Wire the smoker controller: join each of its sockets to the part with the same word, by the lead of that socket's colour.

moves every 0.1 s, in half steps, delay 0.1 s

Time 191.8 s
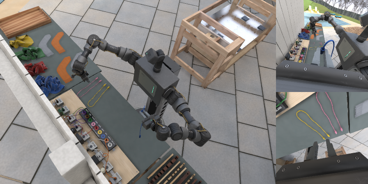C556 R419884527529594516451500587027e433795562 L532792404446529579583501556013e631807368

L500480500
L500492500502500499500
hold
hold
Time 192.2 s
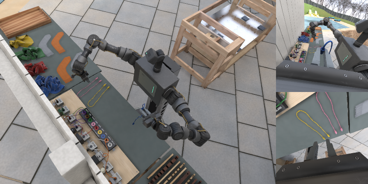C556 R419884527530594516451500587027e433795562 L532786404446526580583500556013e630806368

hold
L517512508
L532528519
L544558527
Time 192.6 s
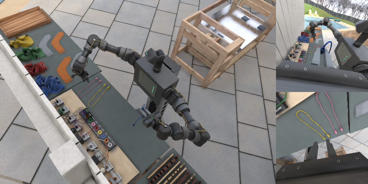C556 R419884527530594516451500587027e433795562 L532787404446526580583500556013e630807368

L543586529
L523612523501500497500
L498626516502498490500
L478620509507496466500e494510496
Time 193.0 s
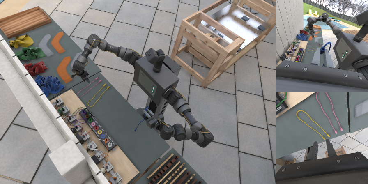C556 R419884527529594516451500587027e433795562 L540802410445526580582500557013e641816370

L467602505512492442500
L463584505515490428500
L462574508514486426500
L459574507511482430500
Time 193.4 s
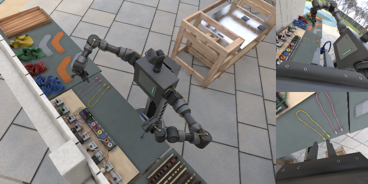C556 R419884527529594516451500587027e433795562 L534823411452536580575469559013e636816368

L452574505505476435500
L442580503496466441500e427464492
L433584505485458445500e421462494
L425586504474454455500e413456500
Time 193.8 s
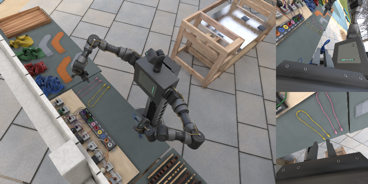C556 R419884527529594516451500587027e433795562 L525839412460552575543439566013e621811365

L423584503466454462500
L423582498458452468500
L423580498454452474500
L420580497449454483500
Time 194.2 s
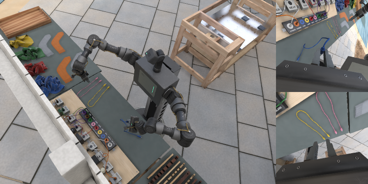C556 R419884527529594516451500587027e433795562 L510856412459577549502447585013e602802366

L418580496446456491500
L415580495444460500500e337464566
L412580497441464510500
L408580498446468521500
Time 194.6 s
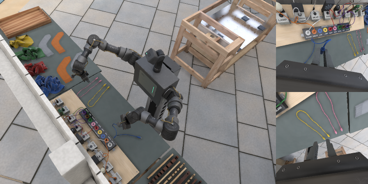C556 R419884527529594516451500587027e433795562 L494872411458591506471480594013e573794374

L407582501454470530500
L410590499464470537500
L417598499469468539500
L428608498475468539500e377608598
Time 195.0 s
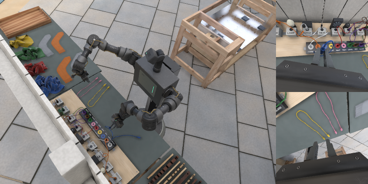C556 R419884527529594516451500587027e433795562 L476888411447578468452503588013e542800390

L438612498483468536500
L455604497489478526500
L475590498496488515500
L491562495498496505500
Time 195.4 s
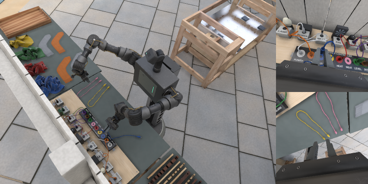C556 R419884527529594516451500587027e433795562 L464909410440560448435501576013e523823407

L498538496
L501516497
hold
hold
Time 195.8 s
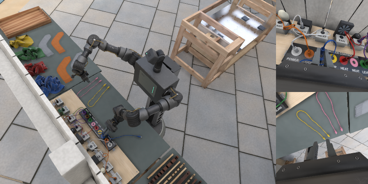C556 R419884527529594516451500587027e433795562 L463918410439558446434500575013e521831408

L500500500
hold
hold
L495510504499500503500
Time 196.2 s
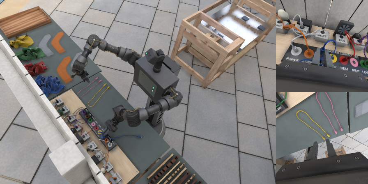C556 R419884527530594516451500587027e433795562 L463919410439558446434500575013e521831408

L492520508e499526507
L494522507e502532499
L498520501e508530492
L500514500e504518494
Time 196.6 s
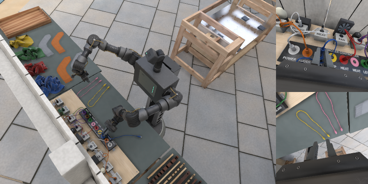C556 R419884527530594516451500587027e433795562 L461922411439558446434500575013e521835409

L500512500e503514497
L500510500e504512498
L500510500e506516493
L500510500e509520490
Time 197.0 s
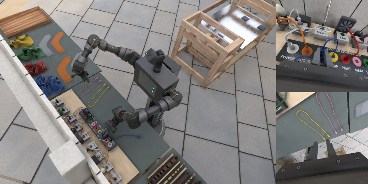C556 R419884527529594516451500587027e433796562 L461924411439557446434500575013e522838408

L500510500e509520490
L500510500e506514493
hold
hold
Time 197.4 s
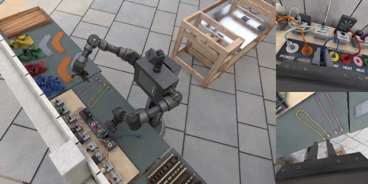C556 R419884527529594516451500587027e433796562 L461925411438557446434500575013e523842406

hold
L500510500502500499500
L500518500
L500526500503500497500
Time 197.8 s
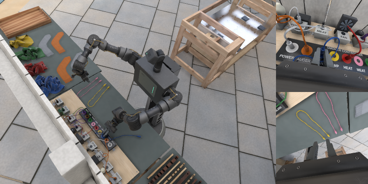C556 R419884527529594516451500587027e433796562 L461926411438557446434500575013e523842406

L500532500
L500532500504500494500
L500530500
hold
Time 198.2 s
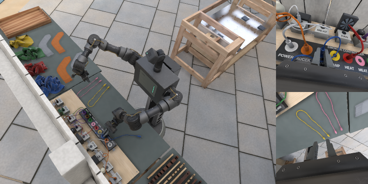C556 R420884527529594516451500587027e433795562 L461927411438557445434500575013e523843406

hold
L500520500
L500510500505502496500
L500504500504502498500
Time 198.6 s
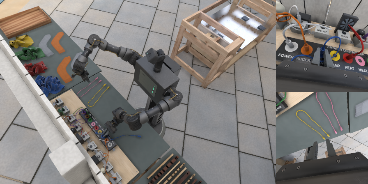C556 R419884527529594516451500587027e433796562 L461927411438556445434500575013e523844407

L500502500
L500500500
hold
hold
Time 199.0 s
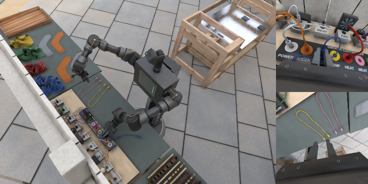C556 R419884527529594516451500587027e433796562 L461927411438557446434500575013e524843406

hold
L500498500
R500500500
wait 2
L501498502500498500515
hold
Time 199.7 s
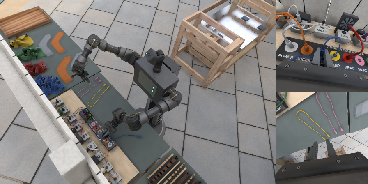C556 R419884527530594516451500587027e433795562 L461927411438558446434500575013e524843406

hold
hold
L503498501500500500503
L513484510
